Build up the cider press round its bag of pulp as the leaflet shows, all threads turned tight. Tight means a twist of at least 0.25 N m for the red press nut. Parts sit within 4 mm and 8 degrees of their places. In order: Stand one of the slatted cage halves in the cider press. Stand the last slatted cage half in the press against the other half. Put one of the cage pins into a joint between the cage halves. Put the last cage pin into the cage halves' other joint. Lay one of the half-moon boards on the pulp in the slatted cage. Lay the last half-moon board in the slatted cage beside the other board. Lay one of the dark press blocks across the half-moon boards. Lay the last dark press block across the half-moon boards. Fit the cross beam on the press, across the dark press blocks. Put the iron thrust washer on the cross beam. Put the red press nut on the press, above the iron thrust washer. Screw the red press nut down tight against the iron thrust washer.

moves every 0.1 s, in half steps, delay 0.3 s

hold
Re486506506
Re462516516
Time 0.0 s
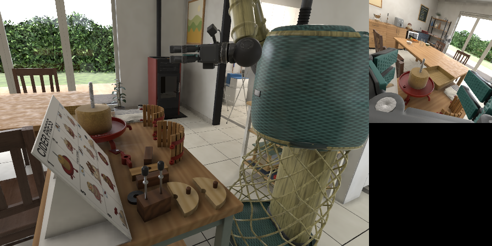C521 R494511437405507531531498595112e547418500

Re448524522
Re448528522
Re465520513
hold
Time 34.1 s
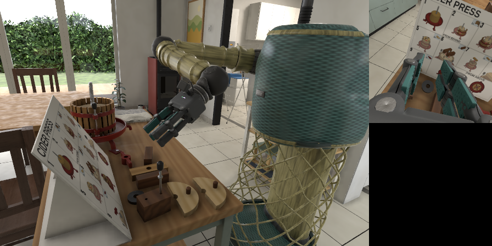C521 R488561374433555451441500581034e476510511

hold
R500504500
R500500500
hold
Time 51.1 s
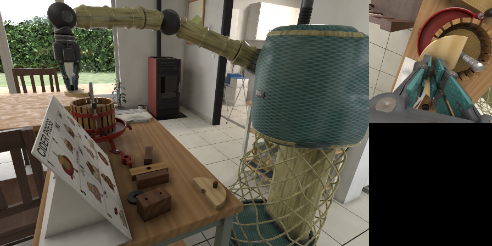C521 R394544449500600499585501553010e480480535

hold
R502502499
hold
hold
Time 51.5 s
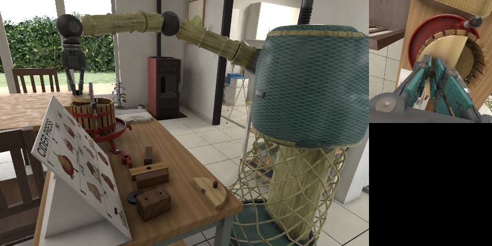C521 R394551458499600499589501545010e479480544

hold
hold
R501498496
hold
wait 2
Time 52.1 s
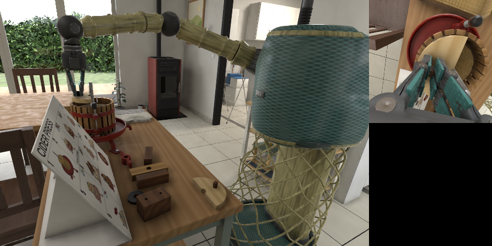C521 R395552458499600499589501545010e479480544

R505504504502502501500
R507514504501504502500
R506526502
R504536501
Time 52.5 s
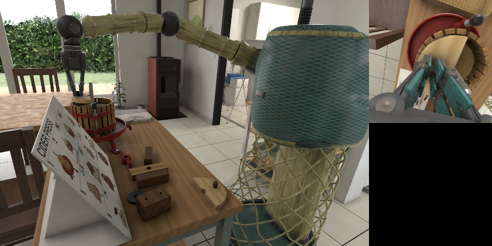C521 R395552458499600500589501545010e479480544

R502536501
R501530498
R501514498
hold
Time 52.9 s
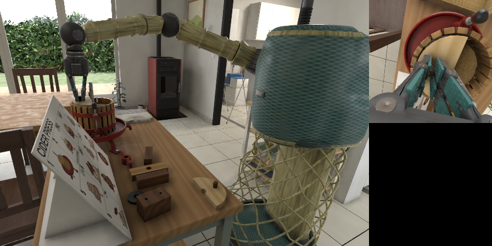C521 R396558459498600500590501544010e479482545

R502500501
hold
R500500500500500500511
hold
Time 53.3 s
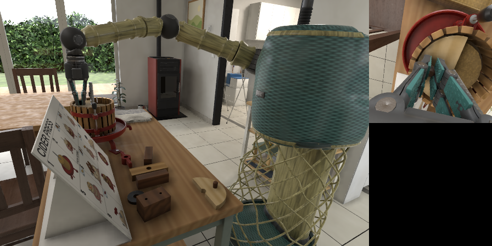C521 R396561459498600500590501544010e478483545

hold
hold
R502496501
R500476500
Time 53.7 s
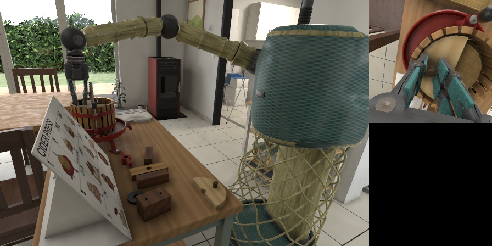C521 R396561459499600500590501544021e478483545

R499450498500500500517
R494428486502496501500
R492424471505492504500
R506444452509488505500
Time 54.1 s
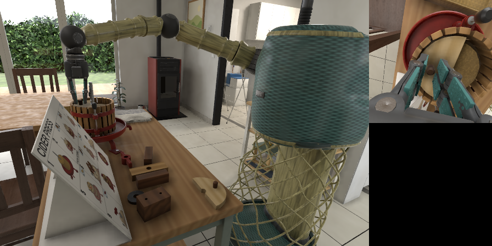C521 R395558459499600500590501544021e478483545

R528470441511484505500
R553494439514478508500
R574510438516472511500
R586520442515468513500
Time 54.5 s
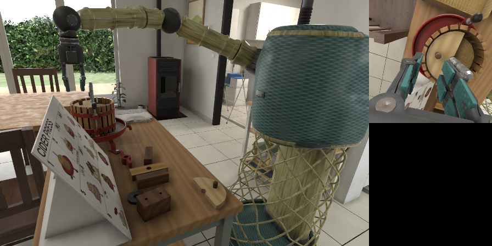C521 R396545451496600504586501550038e480477538

R589524445515468513500
R591528452514468515500
R591528454514468515500e516472480
R593528454513468514500
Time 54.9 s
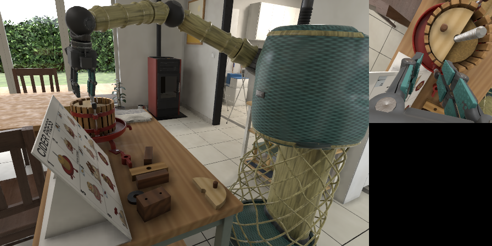C521 R414548437484598514572502570038e484468530

R592530456512470516500
R593532459512470516500
R595530459510468515500
R593532460508468517500
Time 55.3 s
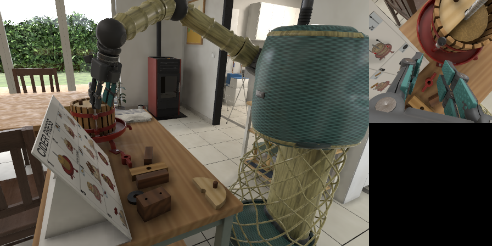C521 R432554429470594518555501583038e487463527

R593532460507468519500
R595532461507468519500
R595530461505468518500
R594532463505468520500
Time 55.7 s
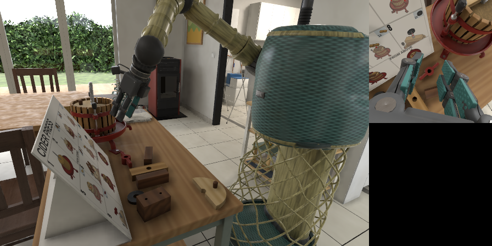C521 R452561420454587516534501594038e492456519

R594534463503468520500
R596534463501470519500
R596534463501470519500
R596534463501468519500
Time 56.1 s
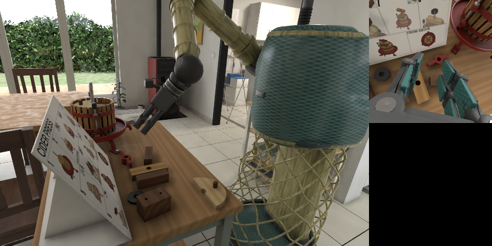C521 R472568412438578506510501599038e499451507

R594534463498468520500
R594534465496468520500
R596534465495468517500e507538440
R596536465496470513500e467578463
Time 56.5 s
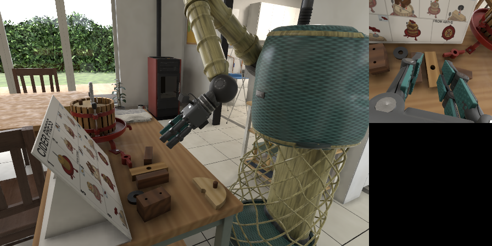C521 R496576403427567488484500599038e509450488

R594538465497472510500e442612477
R591538466496478505500e452612473
R587536467498486501500e463610468
R572530473e483588464
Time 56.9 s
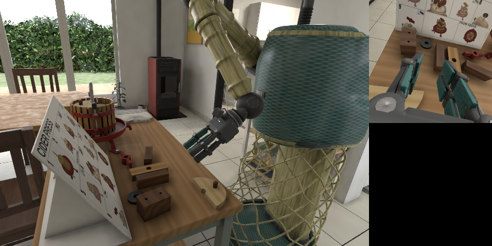C521 R514583397424559471464500593038e508458479

R547524482500498500500e491568472
R520520489e486554490
R504520495e483546501
Re491526502
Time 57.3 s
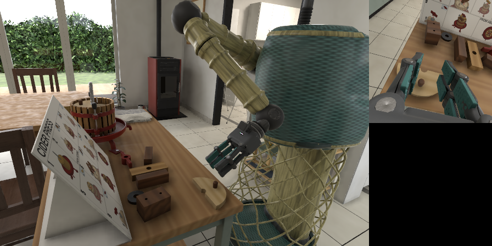C521 R531590390426557464456500590038e500480472

hold
R500500500
hold
hold
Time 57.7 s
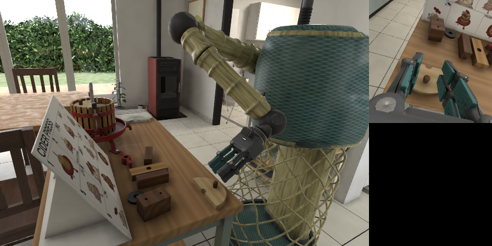C521 R532593389427557464456501590038e498489471

hold
hold
R499498502
R499500502
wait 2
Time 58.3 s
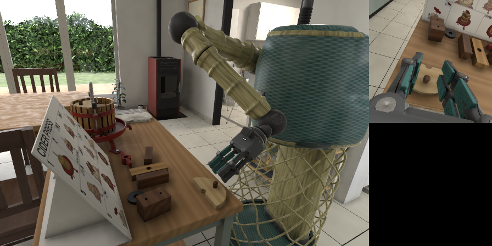C521 R532593389427557464456501590038e498489471

hold
R496514499499498502500
R491530495
R489536495
R489532495e489540501
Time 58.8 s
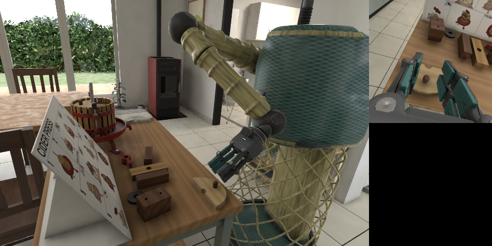C521 R532593390427557464456501590038e498489471

R495518496e488536505
Re495516503
hold
R502498501499500502462
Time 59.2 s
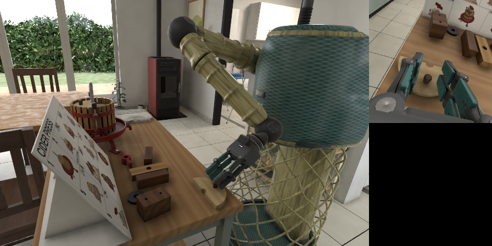C521 R530600388426557463455500589038e497495470

hold
hold
R500500500
hold
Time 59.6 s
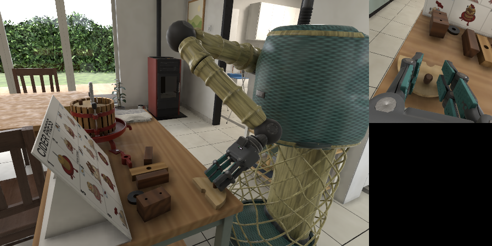C521 R530600388426556463455500589036e496497470

hold
R496476501
R488450507
R469432522
R448428537
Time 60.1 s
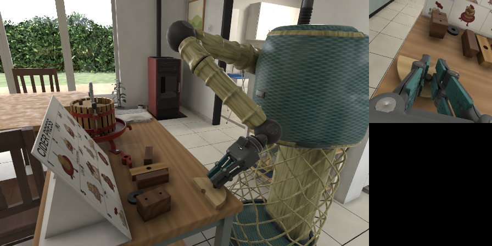C521 R530600388426556463455500589014e496497470

R432432549
R424440553
R423446557e476444603
R422452559
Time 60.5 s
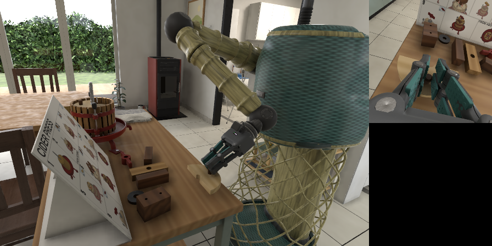C521 R521586394426556463455500589014e490484487

R422454561
R423456563
R423456565
R425456565
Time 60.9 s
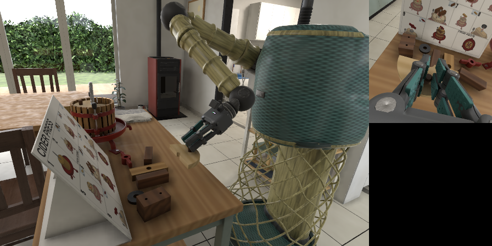C521 R505575406426556463455500589014e486474510

R424458567
R422460567
R424460567e516474611
R424460567
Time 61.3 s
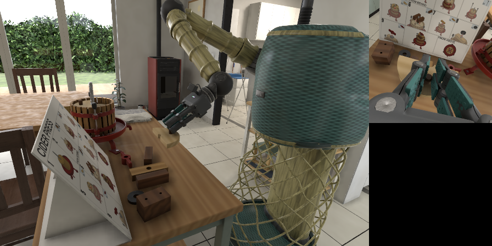C521 R490566419426556463455500589014e484468529

R426460568
R423464569
R422464569
R422466567
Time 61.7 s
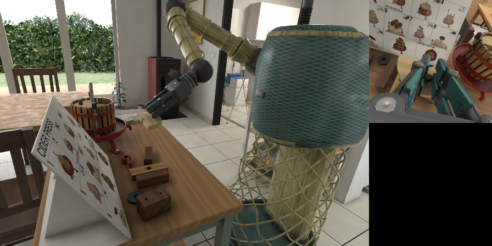C521 R473558433426556463455500589014e487463554

R421468564
R418472566
R413476562
R412482560
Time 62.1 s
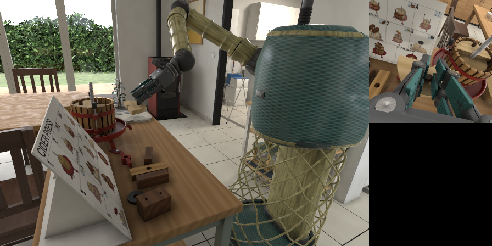C521 R456550448426556463455500589014e492462576

R408488552
R407496546
R418506532
R434512520
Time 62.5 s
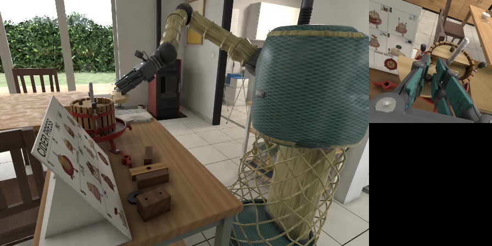C521 R435545463426556463455500589014e498464594

R460514509
R485512502
R498508499
hold
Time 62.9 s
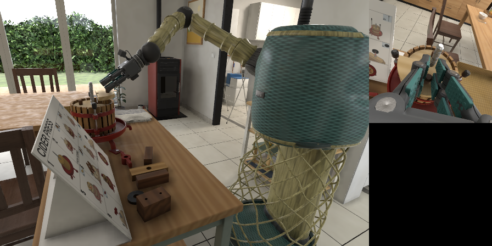C521 R418546469426556463455500589014e498467595

hold
hold
hold
hold
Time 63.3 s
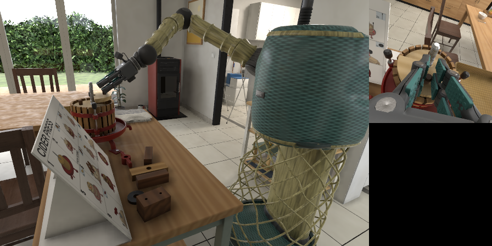C521 R417548470426556463455500589014e497468595

R503498497
hold
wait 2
R497506497
R493516496499500502500
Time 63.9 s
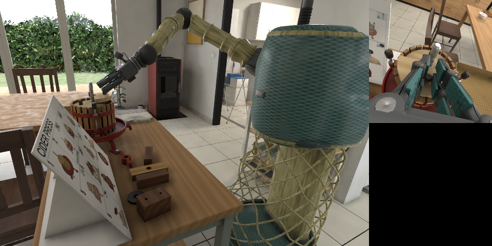C521 R417548469426556463455500589014e497468595

R493530496
R498538499
R502536501
R502528501
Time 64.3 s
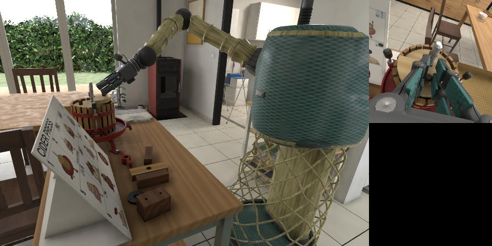C521 R416551469426555463455500590014e495470594

R500516500
hold
hold
hold
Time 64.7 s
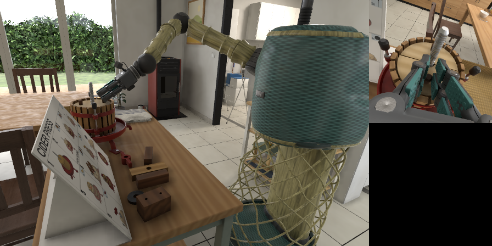C521 R416558469425555463455500589014e493475594

hold
R502500499500500500511
hold
R501500498
hold
R500496500
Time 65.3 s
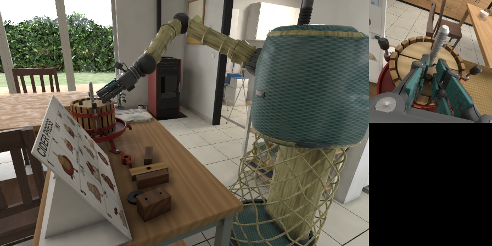C521 R416558469425555463455500589026e493475594

R501476498
R506456495500500500526
R522446481
R541452466
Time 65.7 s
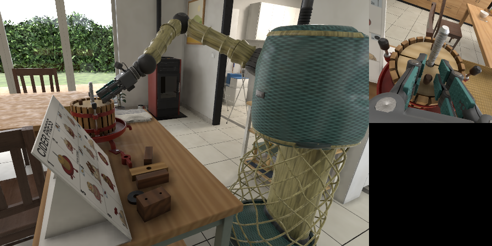C521 R416556469425555463455500589025e494474594

R559472447
R575494436
R578514431e482486441
R578530431
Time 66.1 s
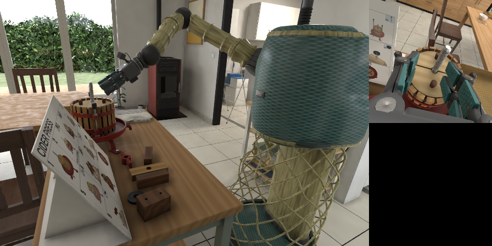C521 R422547464425555463455500590051e496468592

R578542433
R575548436
R575546436
R577540435
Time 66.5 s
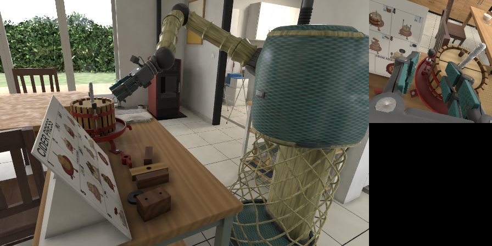C521 R439551449425555463455500590051e492465580

R578540433
R576540433
R575542435
R575542435
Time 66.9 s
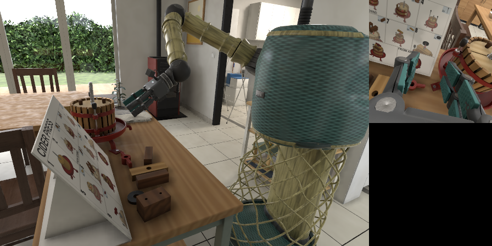C521 R456561436425555463456500590051e486469563

R573544434e489526395
R572546433e494528392
R570548433e498534393
R567554434
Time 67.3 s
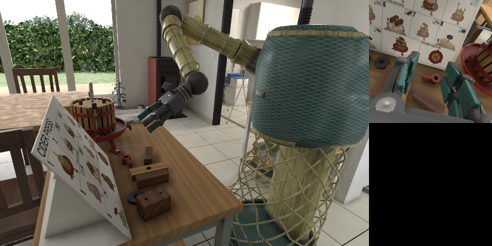C521 R472570422425555463455500590051e482474543

R555560439
R543566446
R521558464
R503544482500500500500
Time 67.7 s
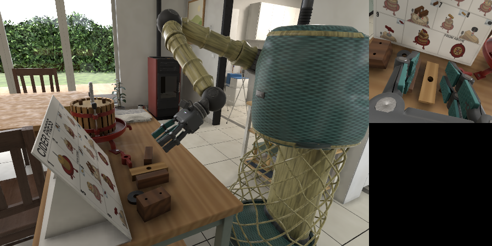C521 R487581407425555463455500590051e481481519

R495522494
hold
hold
hold
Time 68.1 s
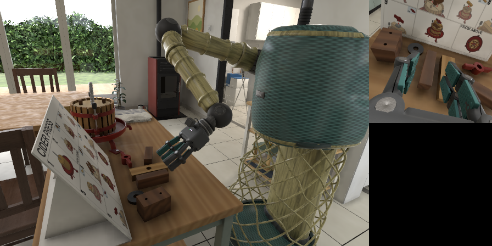C521 R490592401425555463456500590051e481492507

hold
hold
R499500502
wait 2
R500500500
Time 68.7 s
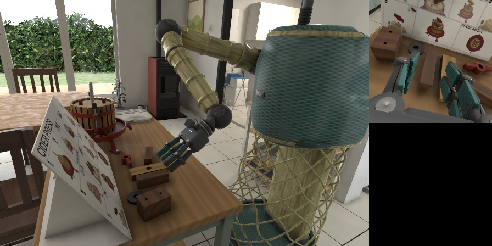C521 R490592400425555463456500590051e481492506

hold
R500502500
R496514499500502500500
R493524496
R491528495
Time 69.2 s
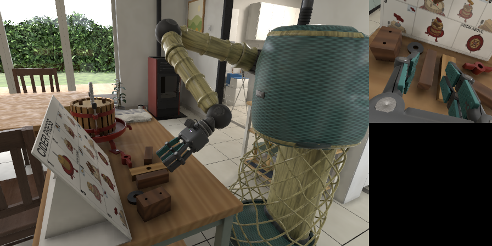C521 R490592401425555463456500590051e480492507

R491524495e498516493
R494514498e499508496
Re501500498
hold
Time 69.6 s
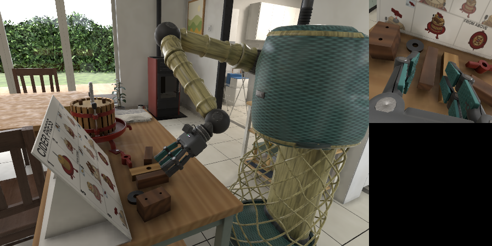C521 R488598400425555464456500590051e480496505

R502500501498500499460
R502500501498500499460
R500500500500500500460
R500498500500500500467
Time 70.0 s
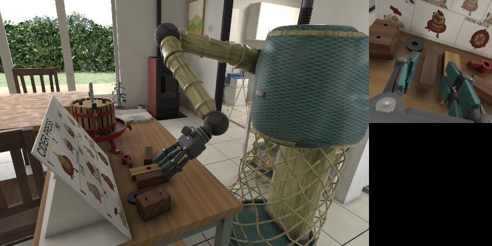C521 R488598400425555463456500590051e480497505

hold
hold
hold
R501500498
hold
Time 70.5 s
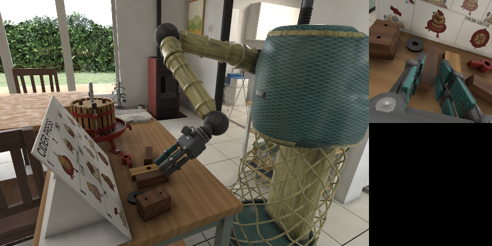C521 R488598400425555463456501590029e480497505

hold
hold
R499474504
R495446509
R486424525
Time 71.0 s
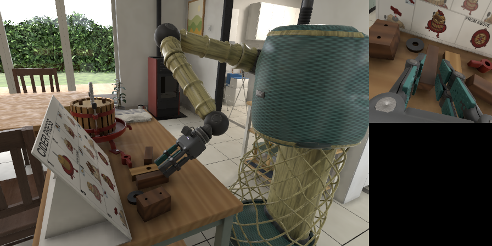C521 R488599400425555463456501590029e480497505

R476416545e506428564
R468414559e506426585
R463420568
R462428574
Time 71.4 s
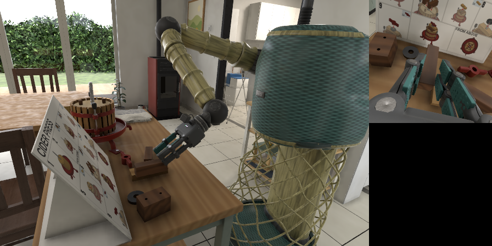C521 R486587404425555463456501590029e480490511

R459434578
R456438581
R455440583
R454446585
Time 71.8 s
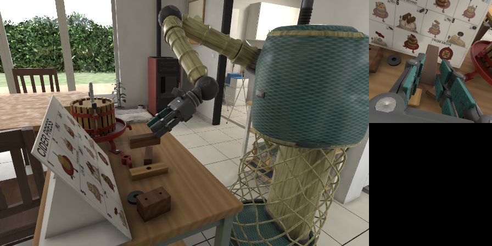C521 R478570419425555463456501590029e481475532

R454450587
R449454587
R449456587
R448460587500500500500e543486610
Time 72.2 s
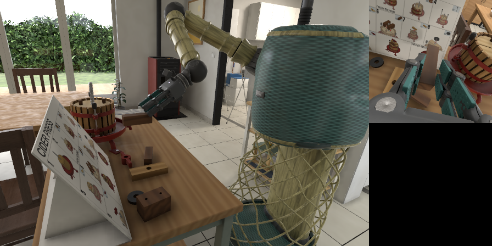C521 R468558437425555463456501590029e485467557

R443462588
R440466585
R437470586
R432474582
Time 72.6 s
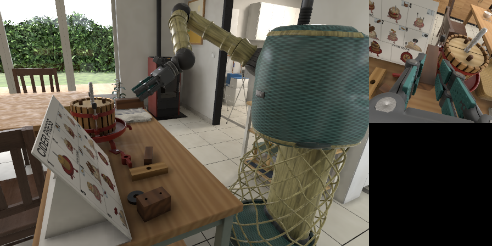C521 R457549456426555463456501590029e494464583

R428478577
R416484565
R408490552
R401500525
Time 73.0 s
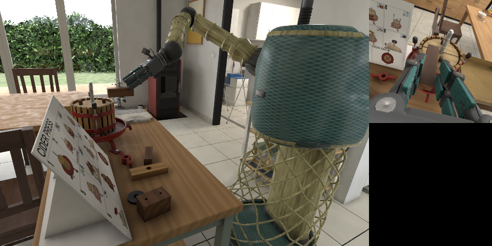C521 R442542474426555463456501590029e503465604

R404508495
R421510471
R443510460
R472510469
